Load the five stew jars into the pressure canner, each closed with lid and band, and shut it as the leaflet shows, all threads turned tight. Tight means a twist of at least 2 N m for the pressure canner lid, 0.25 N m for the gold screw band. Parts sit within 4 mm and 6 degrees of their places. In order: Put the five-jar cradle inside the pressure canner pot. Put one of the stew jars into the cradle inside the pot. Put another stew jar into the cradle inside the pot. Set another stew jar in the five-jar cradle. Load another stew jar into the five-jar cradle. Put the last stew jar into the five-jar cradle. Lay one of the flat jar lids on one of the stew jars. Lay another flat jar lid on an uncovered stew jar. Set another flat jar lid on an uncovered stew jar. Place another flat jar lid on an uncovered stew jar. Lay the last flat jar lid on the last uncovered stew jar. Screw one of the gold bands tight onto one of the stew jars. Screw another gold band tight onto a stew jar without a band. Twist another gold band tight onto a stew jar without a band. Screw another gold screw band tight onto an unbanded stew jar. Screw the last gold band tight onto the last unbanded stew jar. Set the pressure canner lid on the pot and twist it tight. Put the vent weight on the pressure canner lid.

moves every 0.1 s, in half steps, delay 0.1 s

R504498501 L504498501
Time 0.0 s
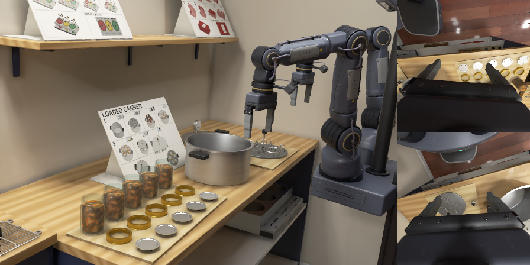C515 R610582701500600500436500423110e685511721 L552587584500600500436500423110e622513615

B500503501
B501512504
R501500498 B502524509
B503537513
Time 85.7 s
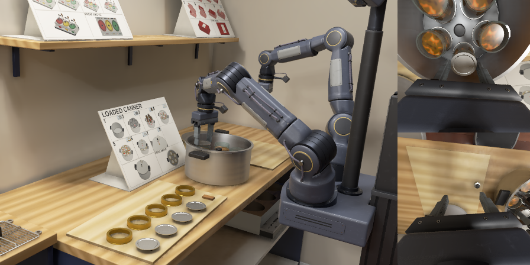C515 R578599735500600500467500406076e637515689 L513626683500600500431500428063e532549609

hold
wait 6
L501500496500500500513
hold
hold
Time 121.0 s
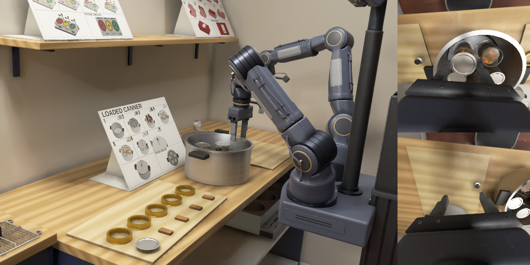C515 R578599735500600500467500406076e637516689 L547618674500600500439500421063e540535600

L503538497
L501532498
L501526498
L501516498
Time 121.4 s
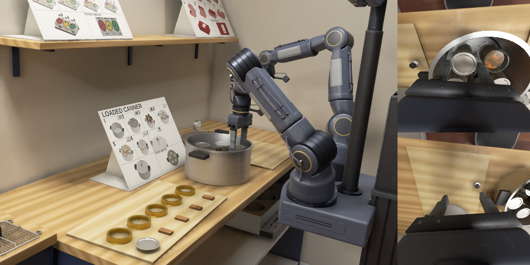C515 R578599735500600500467500406076e637516689 L547625674500600500439500421063e539537602

L501510496
L501504498
hold
L501500498
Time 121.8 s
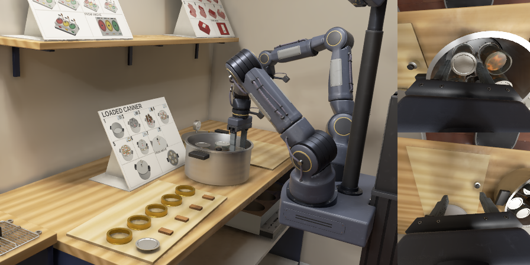C515 R578599735500600500467500406076e637516689 L547626674500600500439500421063e539538602

hold
hold
L501500498500500500513
hold
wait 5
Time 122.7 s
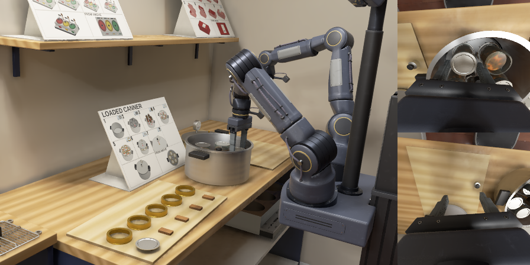C515 R578599735500600500467500406076e637516689 L547626674500600499439500421076e539538603

hold
L501488496e496502494
L501472496
L497448489500498500500
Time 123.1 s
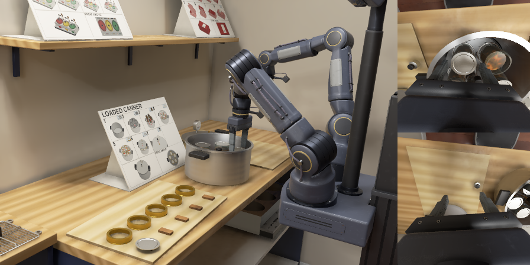C515 R578599735500600500467500406076e637516689 L547624674500600500439500421076e538537601

L489426475
L479430449500496500500
L465456419500494500500
L457482400500492500500e501474406
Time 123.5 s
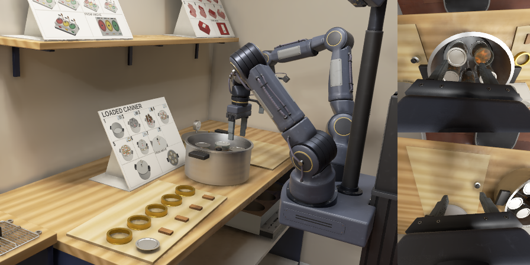C515 R579599735500600499467500406076e637516689 L543611664500600500442500419076e541530589

L454496395500492500500
L452502394500492500500
L452504394498492499500
L454506395498492499500
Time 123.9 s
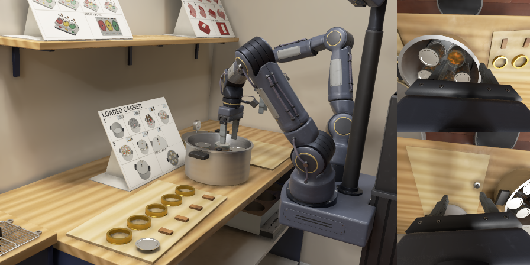C515 R578599735500600500467500406076e637516690 L533612642500600500446500416076e544526570

L454506397500492500500
L455508399500492500500
L454512395500494500500
L456516397498494499500
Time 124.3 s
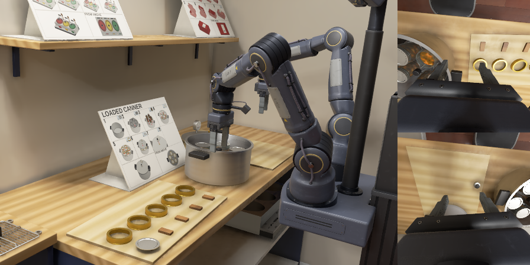C515 R578599735500600500467500406076e637516690 L523614621500600500451501413076e553522556

L454520397499494502500
L455524399499494502500e522498463
L455526399
L457528400498496499500
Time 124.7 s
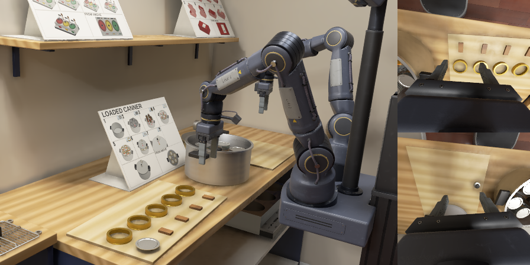C515 R578599735500600500467500406076e637515690 L513619600500600500454500411076e558521548

L455528399500496500500
L455528399500496500500
L455528399499496502500
L457530400497496501500
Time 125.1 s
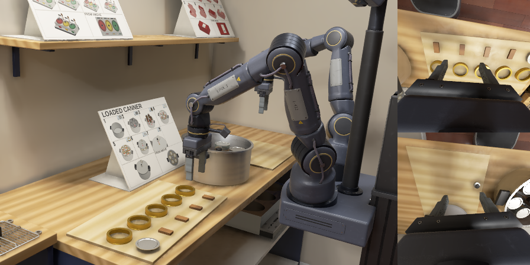C515 R578599735500600500467500406076e637515690 L503626576500600500457500410076e559522544

L455530399497494501500
L455530399
L456528402500496500500
L458528402500496500500
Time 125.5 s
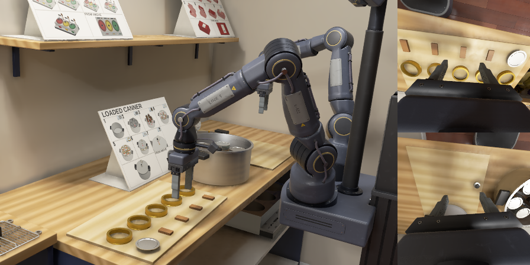C515 R578599735500600500467500406076e637515690 L494631558501600500460500409076e555526540

L456530397499494502500e473536466
L456530397499496502500
L456530397499496502500
L459526407499496502500
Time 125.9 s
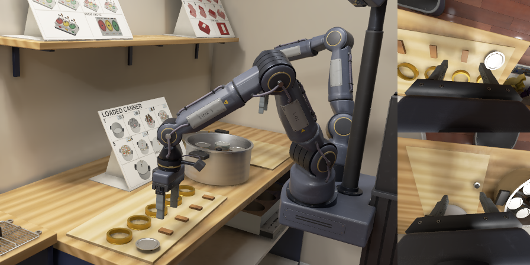C515 R578599735500600500467500406076e637516690 L485638536500600500463500407076e549535533

L464524417
L472518432498496499500
L478514451
L485508468
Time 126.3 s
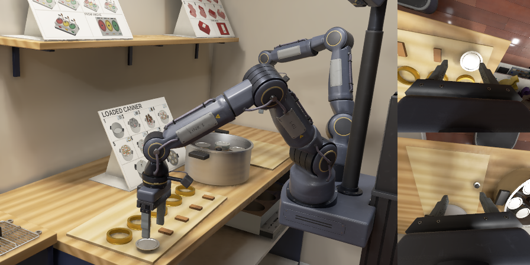C515 R578599735500600500467500406076e637516690 L478643521501600500465500406076e544542528

L492504480499500502500
L497500489
hold
hold
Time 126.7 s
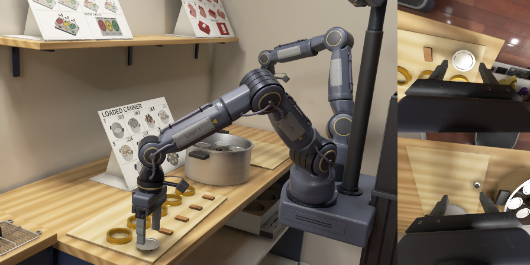C515 R578599735500600500467500406076e637516689 L476644519500600500465500406076e543544527

L502498501
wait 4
L503496503
hold
hold
hold
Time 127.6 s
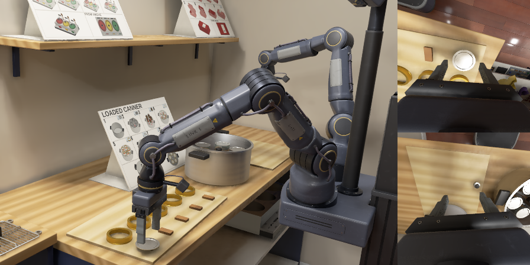C515 R578599735500600500467500406076e637516689 L477643519500600500465500406076e543544527

L502510501
L501520503
L501524503
L501520503
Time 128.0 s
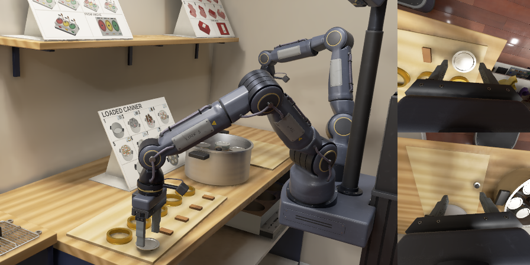C515 R578599735500600500467500406076e637516689 L476647519500600500465500406076e542545527

L502516501
L502510501
hold
L502500501
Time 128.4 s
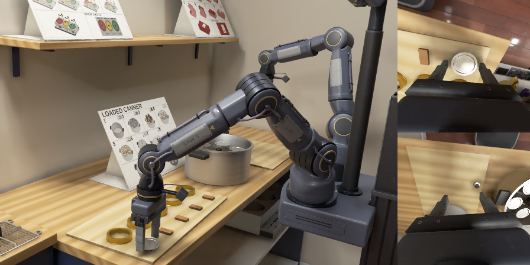C515 R578599735500600500467500406076e637516689 L476650519500600500465500406076e541547527

hold
hold
hold
L502498501500500500476
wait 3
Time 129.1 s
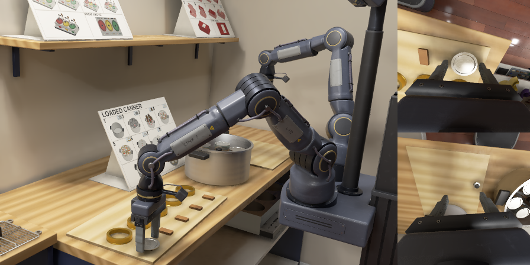C515 R578599735500600500467500406076e637516689 L476650519500600500465500406064e540547527

hold
hold
L504488501
L504472501
L508450513
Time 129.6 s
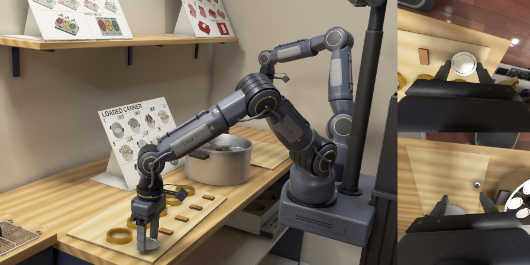C515 R578599735500600500467500406076e637516689 L476648519500600500465500406062e541545527

L516432535e529458514
L528432562500502500500
L539450582
L544464598
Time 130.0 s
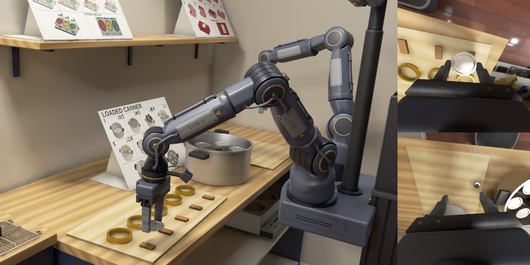C515 R578599735500600500467500406076e637515690 L481635531500600499464499407062e548535532

L546470603500502500500
L548472600502504501500
L546472599503504499500
L547470601
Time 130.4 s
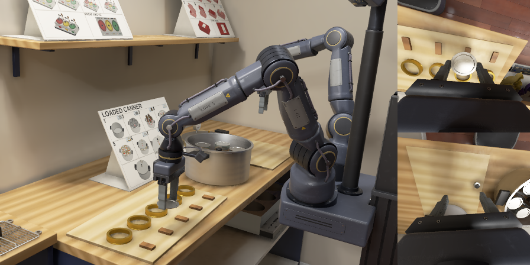C515 R578599735500600500467500406076e637515690 L489630550499600500463500407062e555527539

L546472599500502500500
L546472599500504500500
L546472599
L546470599e508492513
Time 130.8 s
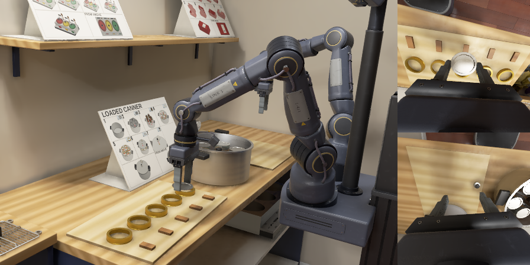C515 R578599735500600500467500406076e637515690 L499624571500600499461499408062e559522544

L546470599502502501500
L546472599502504501500
L547472601501504498500
L546472599501504498500
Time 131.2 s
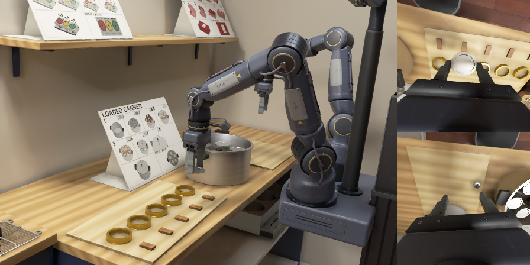C515 R578599735500600500467500406076e637516690 L509618594500600500459499409062e559521547

L547474601
L546478599
L547482601500502500500
L548488604500504500500
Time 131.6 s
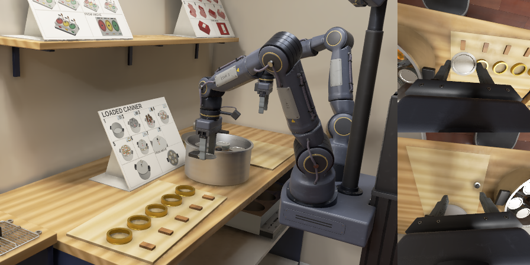C515 R578599735500600500467500406076e637515689 L517614613500600500458500409062e553522554

L547496601e452518552
L545502601503502499500
L545508601503504499500
L545508595
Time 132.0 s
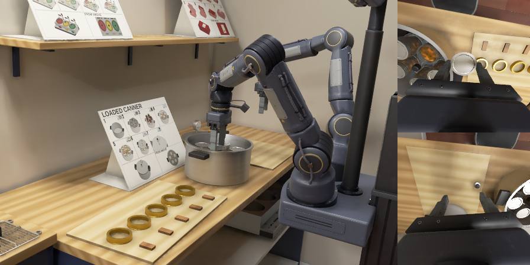C515 R578599735500600500467500406076e637515689 L528614638501600499455500411062e544526567

L542508585
L532506569502502501500
L524504550
L517502533
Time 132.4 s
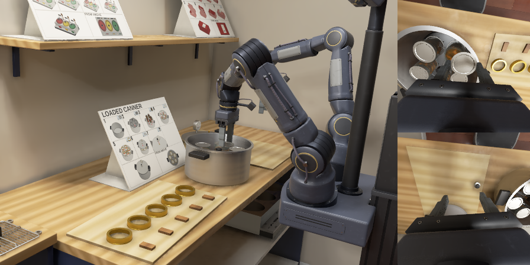C515 R578599735500600500467500406076e637515689 L534615652500600500454500411062e540529580

L511500518
L507500511
hold
hold
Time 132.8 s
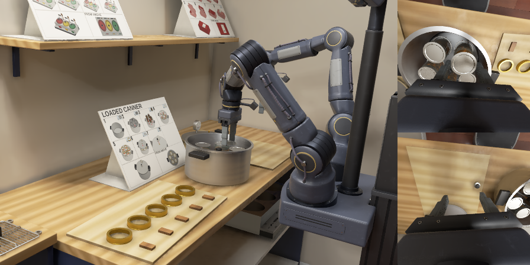C515 R578599735500600500467500406076e637515689 L536615656500600500454500411062e540530583

hold
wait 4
L499500496
hold
hold
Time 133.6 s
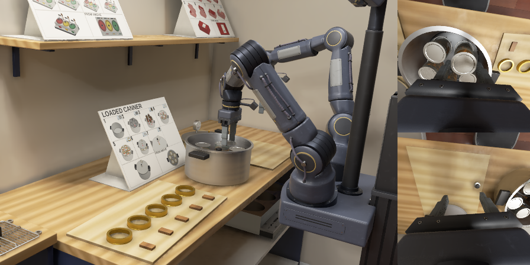C515 R578599735500600500467500406076e637515689 L536616656500600500454500411062e540530582

hold
L501510498
L501522498e487512506
L501534498e484516510
L501538498e486516512
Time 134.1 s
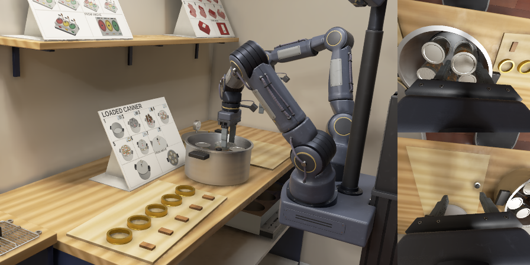C515 R578599735500600500467500406076e637515689 L536619656500600500454500411062e538531583

L501532498
L501524498
L501516498
L501512498
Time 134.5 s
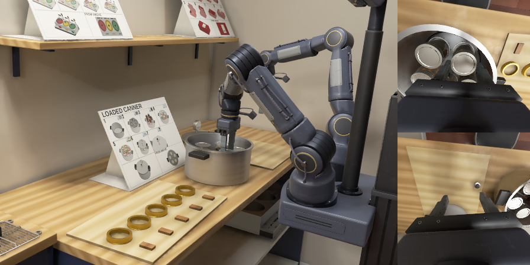C515 R578599735500600500467500406076e637516689 L536625656500600500454500411062e536533585

hold
hold
hold
L503500499500500500514
hold
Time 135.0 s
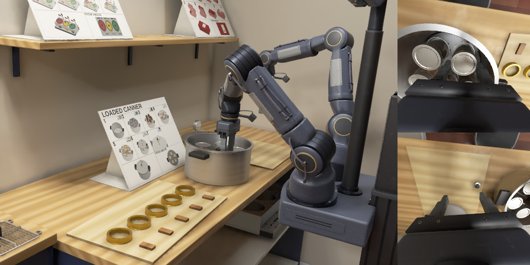C515 R578599735500600500467500406076e637516689 L536626656500600500454500411062e536534585

hold
hold
L501498498
hold
L501490496
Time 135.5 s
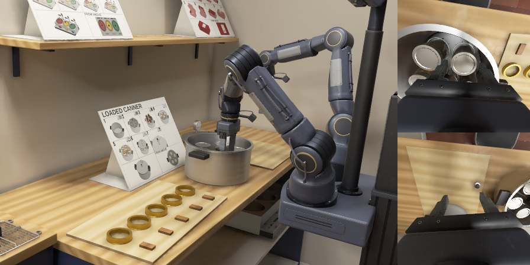C515 R578599735500600500467500406076e637516689 L536626656500600500454500411076e536534585

L501476496
L496454492500504500500
L488430486500508500500
L471430465500516500500
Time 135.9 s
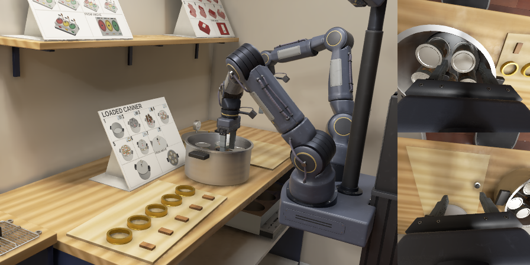C515 R578599735500600500467500406076e637516689 L535620655500600500452500412076e539531582

L451450442499530502500
L436478426499540502500e496500434
L429496422500542500500
L429508422500540500500
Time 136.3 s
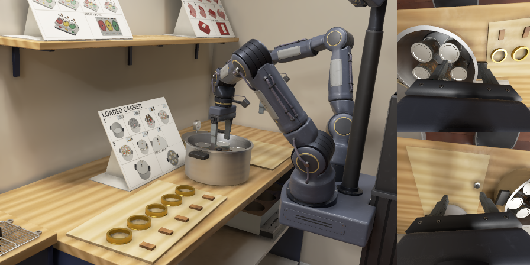C515 R578599735500600500467500406076e637516689 L524611643500600500434500425076e539529568

L429518420500540500500
L438532425499538502500
L441550430499532502500
L447566443499524502500
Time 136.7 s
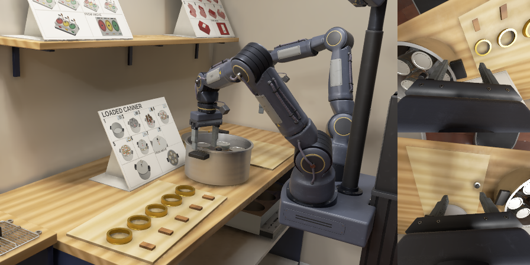C515 R578599735500600500467500406076e637516689 L510616627500600500416500446076e538532558

L459580453500516500500
L468584462500510500500e464540488
L479574474499506502500e466538493
L485560481
